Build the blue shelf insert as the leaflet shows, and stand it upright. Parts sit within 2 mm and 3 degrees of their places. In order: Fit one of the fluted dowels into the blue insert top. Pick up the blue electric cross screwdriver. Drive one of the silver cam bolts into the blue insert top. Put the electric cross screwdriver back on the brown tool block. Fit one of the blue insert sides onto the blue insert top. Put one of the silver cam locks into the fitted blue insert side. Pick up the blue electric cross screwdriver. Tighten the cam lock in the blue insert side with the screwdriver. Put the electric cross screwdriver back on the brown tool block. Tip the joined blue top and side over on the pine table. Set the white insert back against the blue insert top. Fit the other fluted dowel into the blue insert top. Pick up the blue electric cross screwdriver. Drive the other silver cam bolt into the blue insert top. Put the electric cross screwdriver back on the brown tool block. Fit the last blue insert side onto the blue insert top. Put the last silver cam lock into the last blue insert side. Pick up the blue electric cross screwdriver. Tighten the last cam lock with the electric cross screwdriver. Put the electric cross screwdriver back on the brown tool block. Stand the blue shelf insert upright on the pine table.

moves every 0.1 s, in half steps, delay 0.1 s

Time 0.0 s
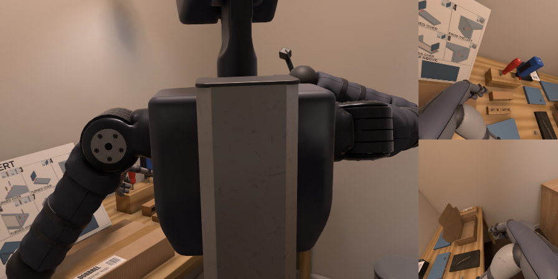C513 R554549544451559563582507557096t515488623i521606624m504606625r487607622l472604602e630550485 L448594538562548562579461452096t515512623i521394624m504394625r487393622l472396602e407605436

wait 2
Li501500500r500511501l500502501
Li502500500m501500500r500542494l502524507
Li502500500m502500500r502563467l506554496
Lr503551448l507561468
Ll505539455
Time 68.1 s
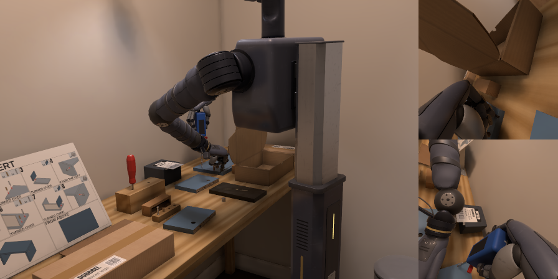C513 R491587692500600496404499472035t515520624i523571625m506571625r490543556l478541551e591536692 L513632678508591540407521470000t521456580i517454624m506456574r490459566l478461560e461554590

R501498502
Li501504498
hold
R498500501
hold
Li501506497
hold
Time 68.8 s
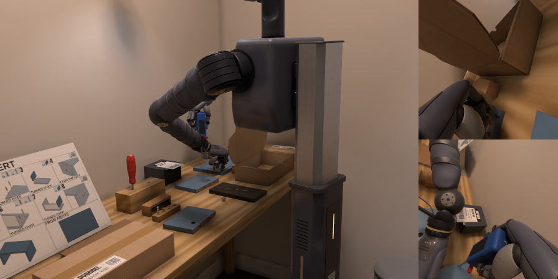C513 R491587692500600496404499472035t515520624i523571625m506571625r490543556l478541551e592536692 L513632678508591540407521470000t521456580i517454624m506456574r490459566l478461560e461554590

hold
R498502501 Li501506498
R498504501
R498508501 Li501508497
R498508501 Li502510495
hold
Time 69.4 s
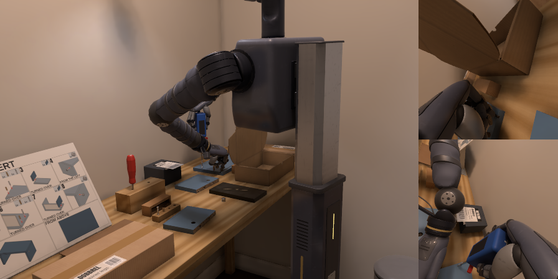C513 R491588692500600496404499472035t515520624i523571625m506571625r490543556l478541551e591536692 L513632678508591540407521470000t521456580i518454624m506456574r490459566l478461560e461554590

hold
Li501505498
Li501504499
Li500503499
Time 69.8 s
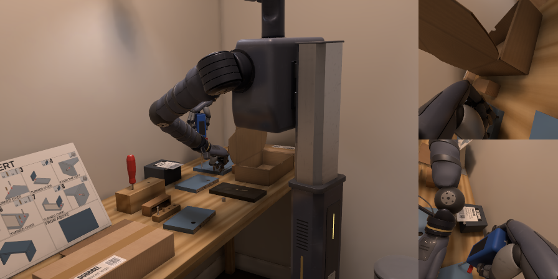C513 R491589692500600496404499472035t515520624i523571625m506571625r490543556l478541551e591537692 L513633678508591540407521470000t521456580i519459621m506456574r490459566l478461560e462554590

Li500501499
Rt506541484m499480493 Li500502498
R498500501500510500500 Li500502499
R498500501500522500500 Li500501499
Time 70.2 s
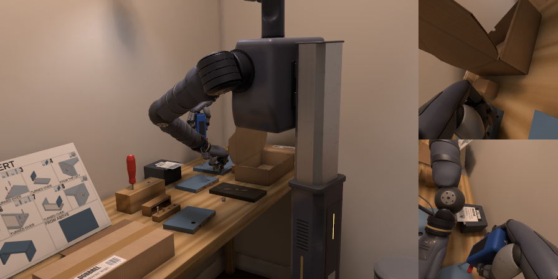C513 R491589692500600496404499472035t515520624i523571625m506571625r490543556l478541551e591537692 L513633678508592540407521470000t521456580i519459622m506456574r490459566l478461560e461554590

R498500501500526500500 Li500501500
R499500503500526500500
R499500503500518500500
R500500500500508500500
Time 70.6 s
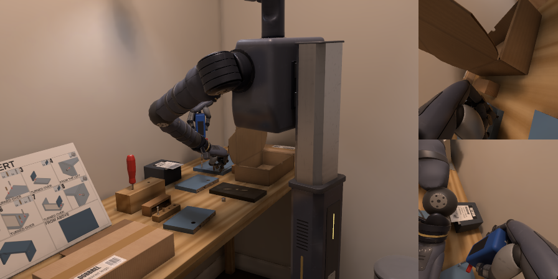C513 R491589692499600496401499489035t517520624i523571625m506570625r490543556l478541551e594536692 L513633678508592539407521470000t521456580i518459622m506456574r490459566l478461560e461554590

hold
Rt503541484
Li499500500
R499500503 Li499499500
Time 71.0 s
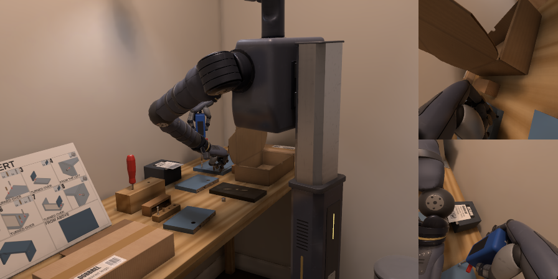C513 R491589692499600496400499493035t517520624i523571625m506570625r490543556l478541551e594536692 L513633678508592539407521470000t521456580i518459622m506456574r490459566l478461560e461554590

hold
R499500505 Li499498501
R498500508500504500500
R499500505500514500500
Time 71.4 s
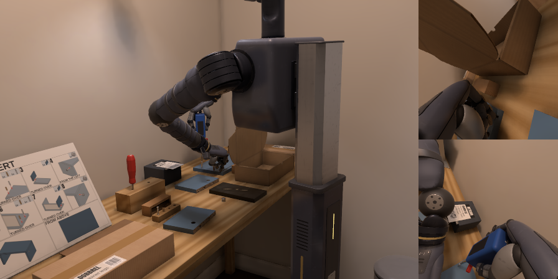C513 R491589692499600496400499492035t516520624i523571625m506571625r490543556l478541551e594536692 L513633678508592539407521470000t521456580i518458622m506456574r490459566l478461560e461554590

R500500504500524500500t502541484i499478493e505490501 Li499497501
R502500503500528500500
R502500503500524500500 Li498495501
Li498494501
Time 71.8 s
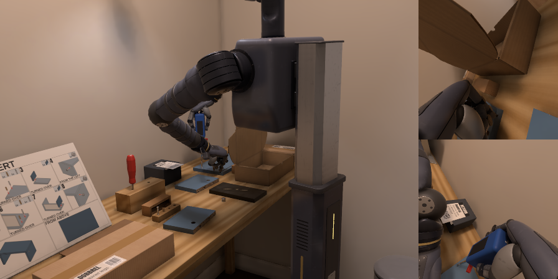C513 R491589693499600496400499508035t515520624i524571625m506571626r490543556l478541551e595535692 L512633677508592539407521470000t521457580i518457623m506456574r490459566l478461560e461553590

R498500501500504500500 Li498493502
Li498492502
Li498492502
R501502502 Li498491502
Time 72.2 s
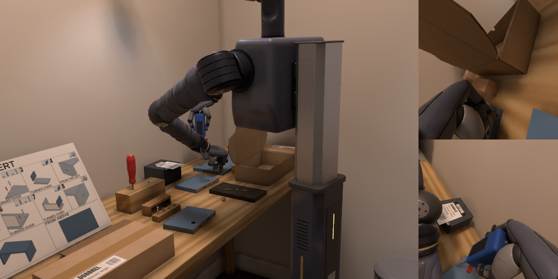C513 R491589693498600496401499513035t515520624i525571625m506571626r490543556l478541551e596535692 L512633677508592539407521470000t521457580i518457623m506456574r490459566l478461560e461553590

R502506503
R502508503 Li497491503
R502506503499500498500 Li497490503
Li498493502
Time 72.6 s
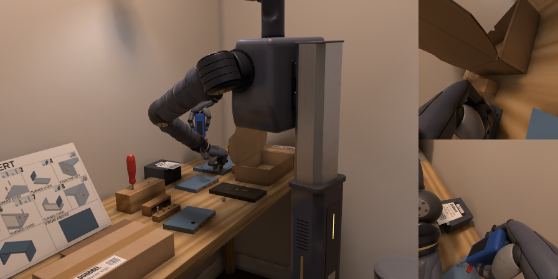C513 R491589693498600496401499513035t515520624i525571625m506571626r490543556l478541551e596535692 L512633677507592539407521470000t521456580i518456623m506456574r490459566l478461560e461553590

Li497491502
Li497490502
Li498491502
R501502502
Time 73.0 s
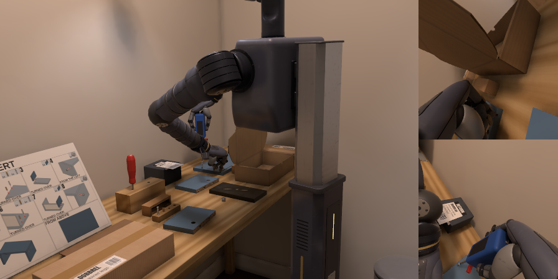C513 R491589693499600496401499513035t515520624i525570625m506571626r490543556l478541551e596535692 L512633677507592539407521470000t521456580i518455624m506456574r490459566l478461560e461553590

R501500502500494500500 Li497491502
R500500504500482500500 Li497490503
R498500504500470500500
R497500502500464500500 Li497490503
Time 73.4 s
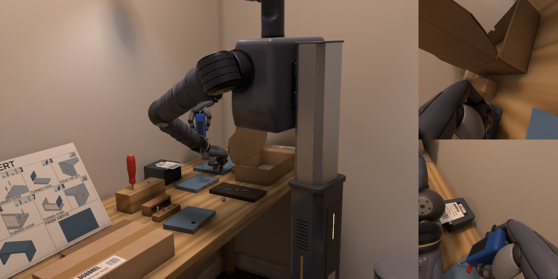C513 R492589693499600496400500507035t515520624i525571625m506571626r490543556l478541551e596535692 L512633677508592539407521470000t521456580i518455624m506456574r490459566l478461560e461553590

R498500504500462500500 Li497489503
R498500504500462500500
R498500501499466503500
hold
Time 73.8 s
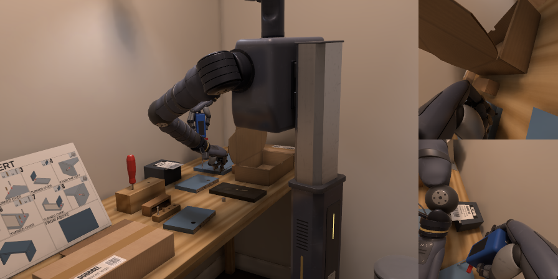C513 R491589693501600496402500480035t515520624i525571625m506571626r490543556l478541551e592536692 L512633678508592540407521470000t521456580i517452625m506456574r490459566l478461560e461553590

R499500503500494500500t505541484m499480492
R499500503
hold
hold
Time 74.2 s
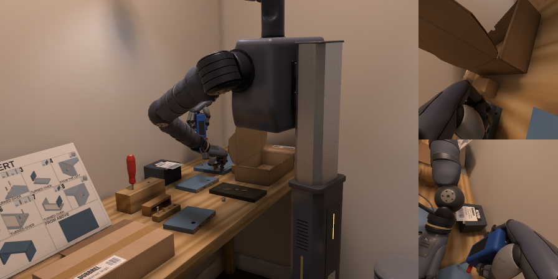C513 R491589693500600496404499471035t515520624i525571625m506571626r490543556l478541551e591536692 L512633678508592540407521469000t521456580i517451625m506456574r490459566l478461560e461553590

hold
R502502503 Li498493501
hold
R502502503
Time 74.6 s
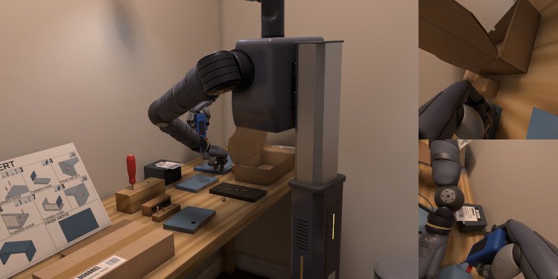C513 R491589693500600496404499471035t516520624i525571625m506571626r490543556l478541551e591536692 L512633678508592540407521469000t521456580i517451625m506456574r490459566l478461560e461553590

Li498493502
Li498495502
Li499497502
R499502505 Li499498501
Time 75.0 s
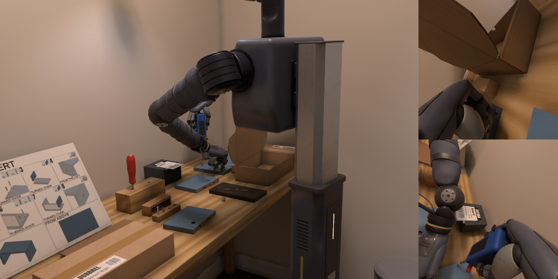C513 R491589693500600496404499471035t516520624i525571625m506571626r490543556l478541551e591536692 L512633678508591540407521469000t521456580i517450624m506456574r490459566l478461560e461554590

R498502508 Li499499500
Li499500500
Li500501500
R499502503
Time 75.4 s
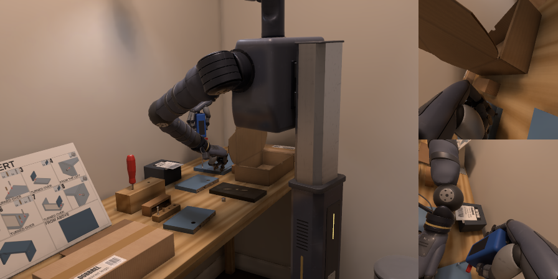C513 R491589694500600496404499471035t516520624i525571625m506571626r490543556l478541551e591537692 L512633678508591540407521470000t521456580i517452624m506456574r490459566l478461560e461554590

Li500501499
Li500500499
R499502503 Li500501499
R499502505500502500500 Li499497501
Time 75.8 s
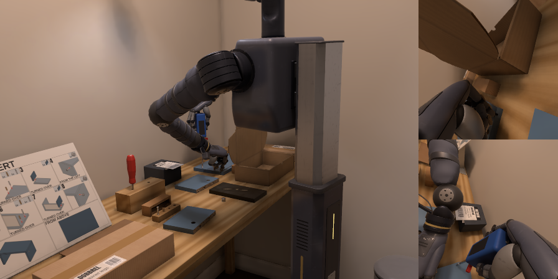C513 R491589694500600496404499472035t516520624i525571625m506571626r490543556l478541551e591537692 L513633678508591540407521470000t521456580i517453624m506456574r490459566l478461560e461554590

R499502505500510500500 Li499497501
R499502503500520500500 Li500503499
R501502502500526500500e515488503 Li499500500
R502502503500528500500 Li501506498
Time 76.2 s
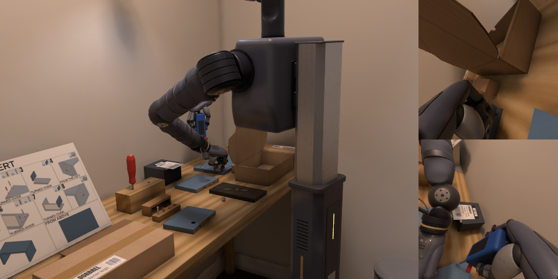C513 R491589694500600496402499479035t516520624i525571625m506571626r490543556l478541551e592536692 L512633678508591540407521470000t521456580i517452624m506456574r490459566l478461560e461554590

R502502503500518500500 Li500503499
Li500504498
R498502501500502500500 Li501505498
hold
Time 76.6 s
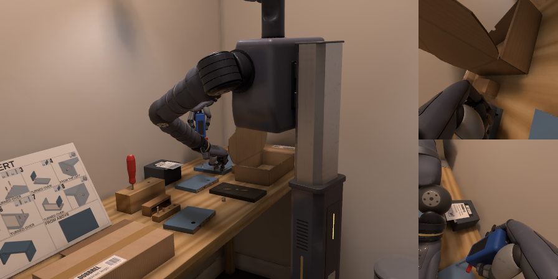C513 R491589695499600495400499492035t516520624i525571625m506571626r490543556l478541551e594535693 L513633678508591540407521470000t521456580i517454624m506456574r490459566l478461560e461554590

hold
R500502500 Li501507497
R500502500502502499500 Li501508497
R500502500502510499500 Li502508496
